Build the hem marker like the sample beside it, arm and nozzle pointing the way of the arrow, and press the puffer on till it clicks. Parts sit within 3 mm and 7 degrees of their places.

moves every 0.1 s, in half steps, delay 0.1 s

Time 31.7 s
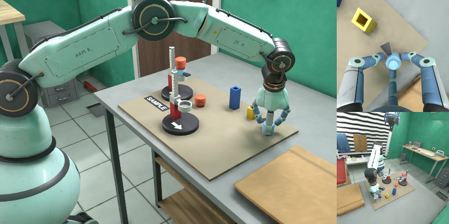C531 R576648472506598518569509428041t500472647i525514647m475514647e491556454

Rt500506500
Rt500506500i496498500m504498500
Rt500506500i496498500m504498500
Rt500501499i501500500m504498500
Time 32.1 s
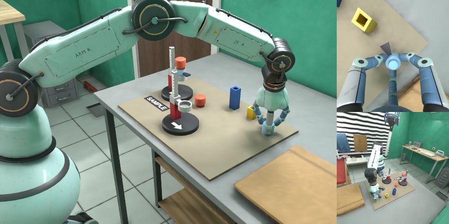C531 R576647472506598518569509428033t500477648i522513647m478513647e491556454

Rt500507497i492495497m507495497
Rt500513494i484490492m515491492
hold
hold
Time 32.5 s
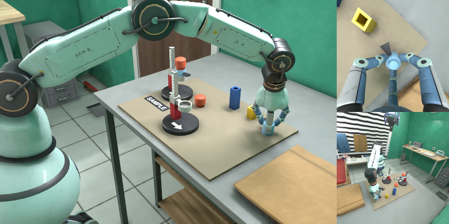C531 R576648472506598518569509428031t500478646i521512646m480512646e491556454

R500476500500498500500
R498454502500492500500
R484446503500474500500
R472448505500456500500
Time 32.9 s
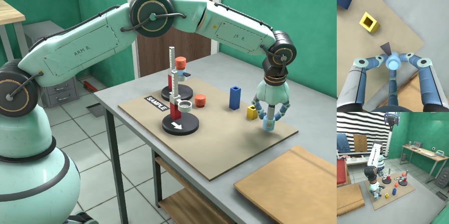C531 R574638473504598519578509438031t500478646i521512646m480512646e490552454

R464456506500446500500t500513494i484491492m515491492
R464466508500442500500t500515494i482490491m517490491
R464472508500440500500t500516493i480489490m519489490
R466476508500440502500t500517493i479488489m520488489
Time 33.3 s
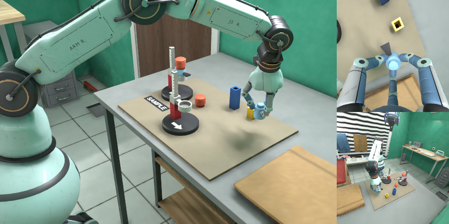C531 R566632474497598519596508472030t500478646i521512646m480512646e486546454

R468478508500440502500
R468482508500442500500
R468482506500442500500
R470482507500440502500
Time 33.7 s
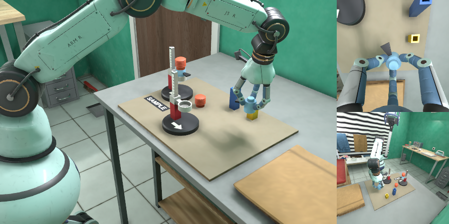C531 R559627476489598516598508517030t500478646i520513646m480512646e483542456

R472486507500440502500
R472486507500440500500
R470486509500442500500
R470486509500442502500
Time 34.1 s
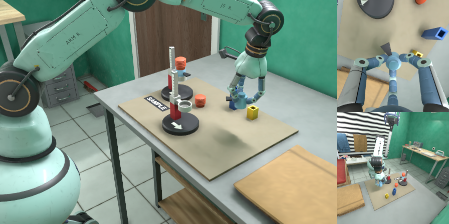C531 R552624477483598509581508558030t500478646i520513646m480512646e481539459

R472486507500442502500
R472488507500442500500
R472488509500440500500
R470486509500440500500
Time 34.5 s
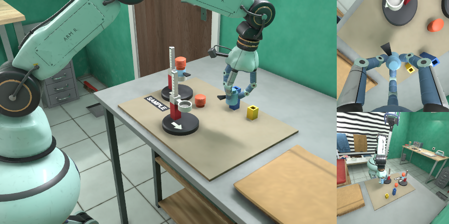C531 R545621479481598500542509590030t500478646i520513646m480512646e477535461

R470488509500442502500
R470488507500442502500
R470488507500440500500
R468488508502440500500t500516492i480487488m521489488
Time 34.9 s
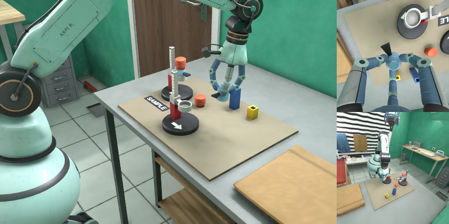C531 R539619480482598492504509600030t500478646i520513646m480512646e471530464

R466488508502442500500
R466490508500442500500
R466490508500440500500
R464490508500440500500
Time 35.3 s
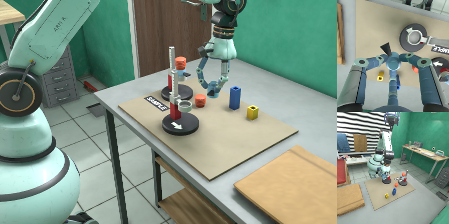C531 R532617482487598486459508591030t500478646i521512646m480512646e463523465

R460490508500442500500
R457492510500442500500
R456492508500442500500
R453494510500444502500
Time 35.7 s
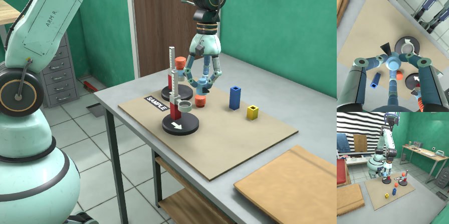C531 R522615483495598482424508564030t500478646i521512646m480512646e454516465

R453502510500452502500
R458508508500460500500
R470516507502470500500
R484522503502482500500
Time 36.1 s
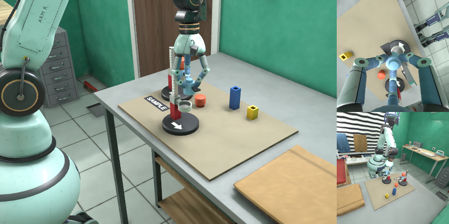C531 R513618485501598481407508536030t500478646i521512646m480512646e446512465

R494516502500492500500
R500508500
hold
R500500500500500500500
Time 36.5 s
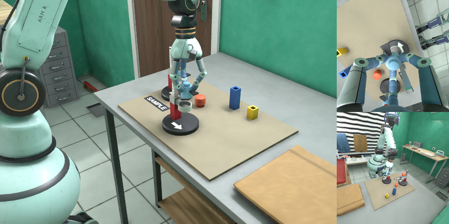C531 R513619485501598481406508534030t500478646i521512646m480512646e447512465

hold
R500500500
hold
Rt500516493i479488489m520488489
R500500500
R498504498502500500500
R498508496504502500500
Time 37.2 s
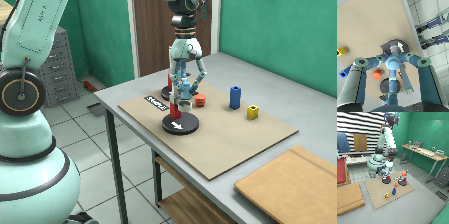C531 R513620485501598482406508534030t500478646i521512646m480512646e446512465

R498508494
R496508494504502500500
R496510494504502500500
R496510494504502500500
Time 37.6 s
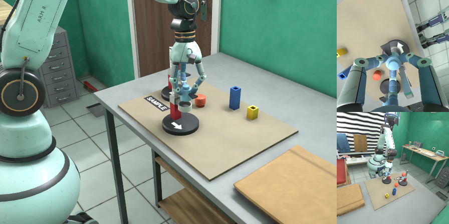C531 R512622484501599485407507536030t500478646i521512646m480512646e446512464

R496510494
R498508496502502500500
R498510498502502502500
R498512498
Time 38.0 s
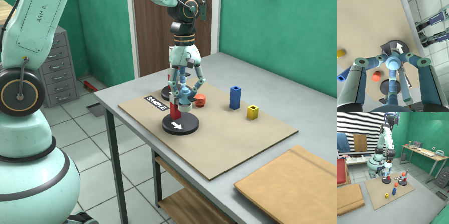C531 R512624483500599486407505537030t500478646i521512646m480512646e447512464

R500512500
R500510500
R500510500
R500510500
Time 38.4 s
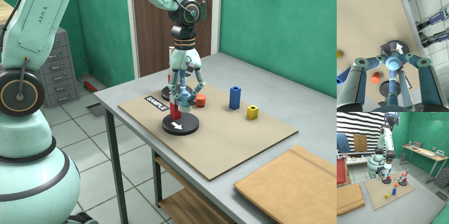C531 R512627483500599487407505537030t500478646i521512646m480512646e448513464

R500510500
R500510500
R500512500
hold
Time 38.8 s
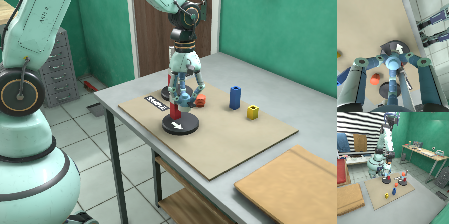C531 R512628483500599487407505537030t500478646i521512646m480512646e449514465

R500500500
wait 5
Rt500511495i485492493m515492493
Rt500503499i495497499m505497499
Rt500499500i501501500m499501500
Rt500497500i503502500m497502500
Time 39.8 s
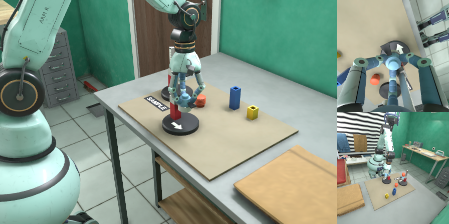C531 R512628483500599487407505537032t500477647i522513646m479512646e449514465

Rt500494500i504503500m496503500
Rt500492500i506503500m494503500
Ri504502500m496502500
Rt500497500i502501500
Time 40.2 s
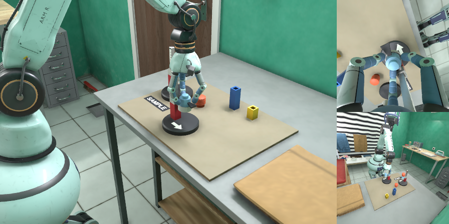C531 R512628483500599487407505537045t500469647i527516646m474515646e449514465

R500494502
R500476504
R506460504
R528452503506500498500
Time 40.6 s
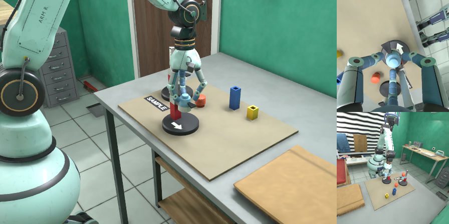C531 R513622484500599487407505537046t500469647i527516646m473516646e447512464

R552456509512502499500t500498500i502501500m498501500
R569478529520504497500
R571504554526504497500t500496500i504502500m496502500
R557528569530504495500
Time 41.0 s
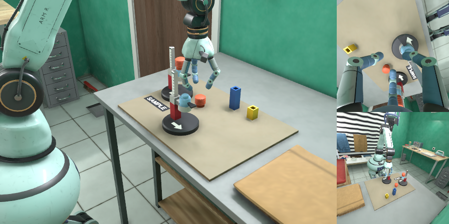C531 R526618490501600501408501539051t500466647i529517646m471517646e453516464

R536544576532504496500t500496500i503502500m496502500
R514550577530504495500m498501500
R496554572528504495500
R483550561522504497500
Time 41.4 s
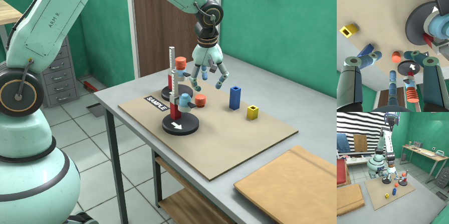C531 R530629507505597522409495541058t500463647i532519646m468518646e460521467

R476542547516504499500
R476534531510502498500
R483524517506500498500
R492512508
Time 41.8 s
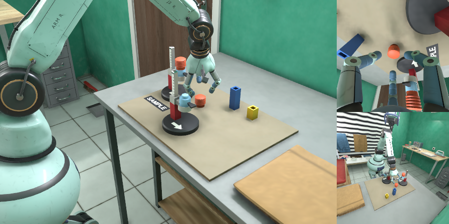C531 R526636515506595530410493542058t500463647i532519646m468518646e460523470

R496506504
hold
R500502500
hold
hold
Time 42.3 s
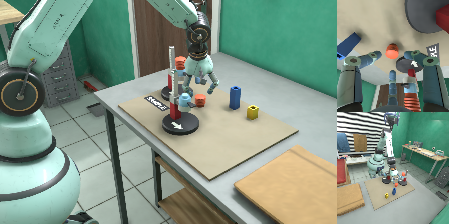C531 R526637515506595530410492542058t500463647i532519646m468518646e460523470

R502512504
R504528510
R503538514
R503542512t500501500i500499500
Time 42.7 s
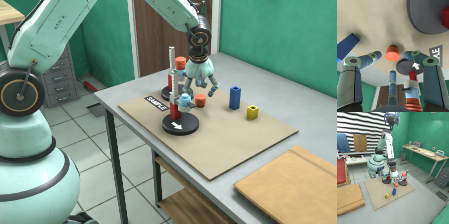C531 R526642517506595530410492542058t500463647i532519646m468518646e463526472

R504538510t500506499i493496499m507496499
R502530510t500504500i497498500m503498500
R502522508t500512497i485492496m515492496
R502516506t500501500i499500500m501500500
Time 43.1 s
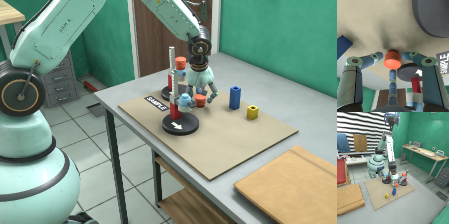C531 R527649519506595530410492542040t500471645i524514645m476514645e466530474

Rt500498501i502501501m498501501
R498504500i507504502m493504502
Rt500503501i498499501m502499501
R500500500i496498500m503498500
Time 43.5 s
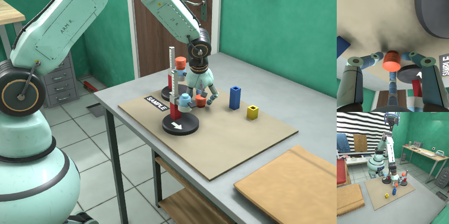C531 R527650520506595530410492542048t500468647i528516647m472516646e467531475

Rt500506500
Rt500506500i496497500m504498500
Rt500506500i496497500m504498500
Rt500501499m504498500
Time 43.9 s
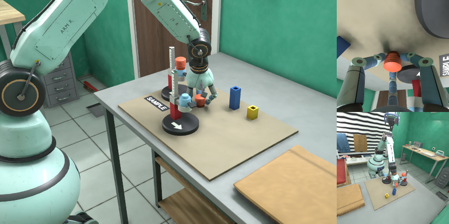C531 R527650520506595530410492542037t500474647i523514647m476514647e467531475

Rt500508496i491494496m509494496
Rt500523489i473484484m527484484
Rt500536479i460477467m540477468
Rt500538476i458476463m542476464
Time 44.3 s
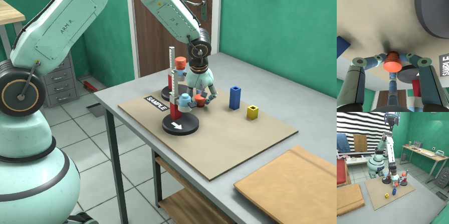C531 R527650520506595530410492542033t500476646i521513646m479513645e467531475

hold
Rm540475466
Rt500535477
hold
hold
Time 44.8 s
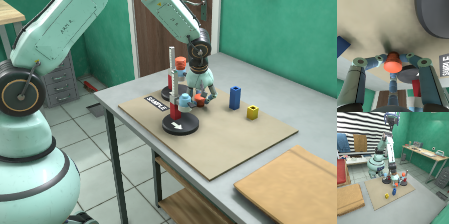C531 R527650520506595530410492542032t500477645i521513646m479513645e467531475

R502480500
R506458496
R519440479
R530434459500502502500
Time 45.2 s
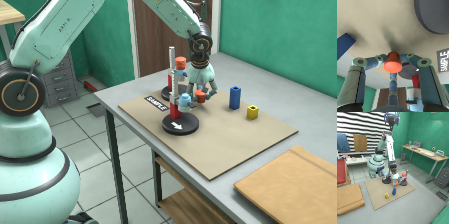C531 R529642518506595530410492542032t500477645i521513646m479513645e464527472

R525428443500508502500
R511424434500514502500
R495424430498530502500
R485428429496544504500
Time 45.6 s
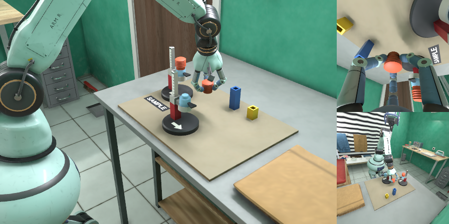C531 R531626504509595529416491554032t500477645i521513646m479513645e458518464

R475434431496552506500
R467440432494556506500
R457448438494554506500
R449458441494552504500
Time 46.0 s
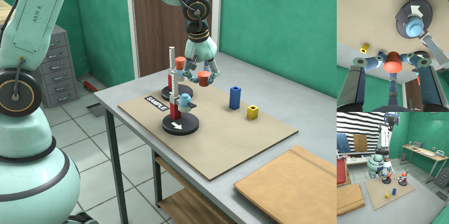C531 R524613489516596521444491582032t500477645i521513646m479513645e443508457

R442478457494542504500
R443498475496530504500
R456512492496518504500
R472516501498510502500
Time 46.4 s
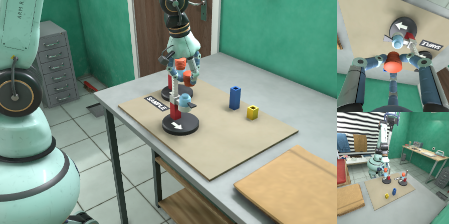C531 R513611482518597514466493594032t500477645i521513646m479513645e431504454

R488514503i459474463m540474466
hold
hold
R500502500
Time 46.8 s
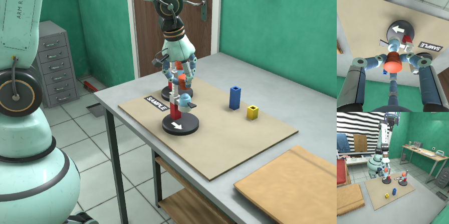C531 R511613483518597514468493594032t500477645i521513646m479513645e431504455

hold
hold
hold
R500510500
R502520500502500502500
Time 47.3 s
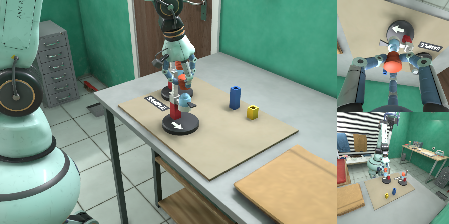C531 R511613483518597514468493594032t500477645i521513646m479513645e432504455

R502522500
R502520498502500502500
R500518498
R500518500502500500500
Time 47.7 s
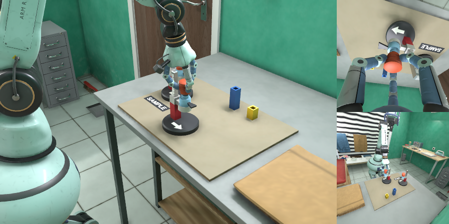C531 R512618483516597515468491594032t500477645i521513646m479513645e435505456

R500518500
R500516500
R500516500
R498518502
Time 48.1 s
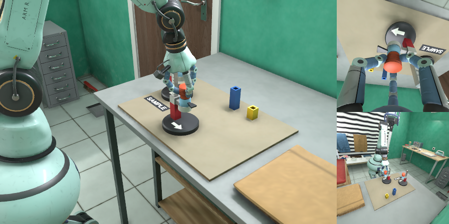C531 R512621483517597516468490594032t500477645i521513645m479513645e437506456

R500524502
R500528502
Ri460475465m541476465
R500528502
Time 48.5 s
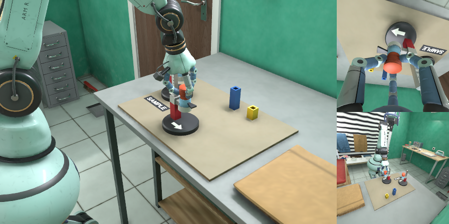C531 R511622482518597516467490594032t500477645i520513644m479513645e437506456

hold
hold
R500516504
R498506506
R498500506
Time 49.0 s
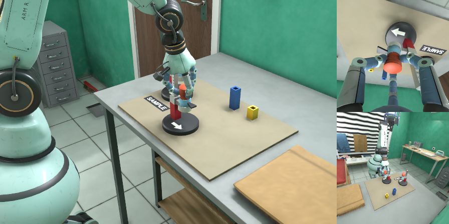C531 R511622482517597516468490594032t500477645i520513645m479513644e437506456

R498496506t500528485i467480477m533480477
R498494506t500510496i487493495m513493495
Rt500499500i500501500m499500500
Rt500497500i501502499m497501500
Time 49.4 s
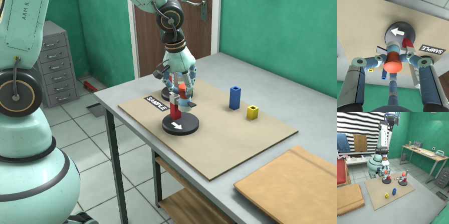C531 R511621483517597515468491594033t500476645i521513646m478513645e436506456

Rt500496500i503502499m496502500
hold
Ri502501500
Rm500500499
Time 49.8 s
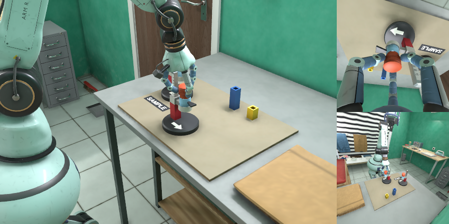C531 R511621483517597516468490594042t500471645i524515645m474515645e436506456

R500498500m501500500
R496484498
R494466494
R493448486
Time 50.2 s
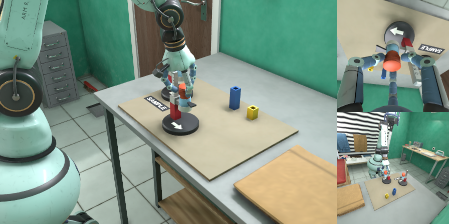C531 R510618483516597516468490594042t500471645i524515645m475515645e433504455

R493434482t500495500i505503500m495502500
R497430476t500491501i508504501m492504501
R499436474t500493501i507503501m493503501
R501444476t500488501i511505501m489506501
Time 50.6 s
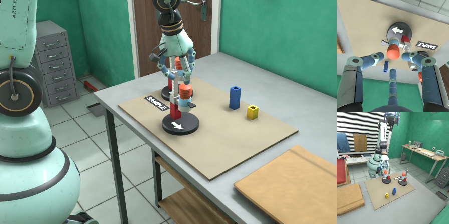C531 R509604479517597516468490594053t500465646i529518646m470518646e424502452

R501454478t500494501i506503501m494503501
R501466484t500489500i510505500m491505500
R500478490
R500488494m495503500
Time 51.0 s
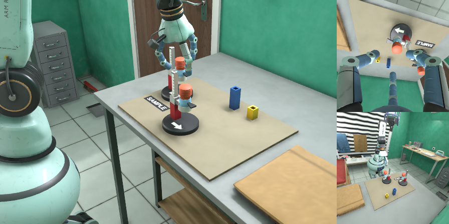C531 R509595474517597516468490594073t500455647i538522647m462522647e420501451

hold
hold
hold
hold
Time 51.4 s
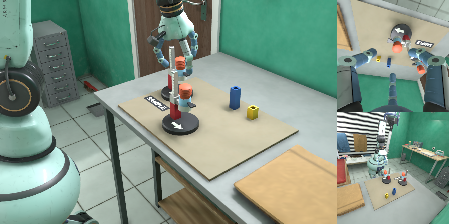C531 R509594474517597516468490594081t500451646i542524646m458524647e420501451

hold
hold
hold
hold
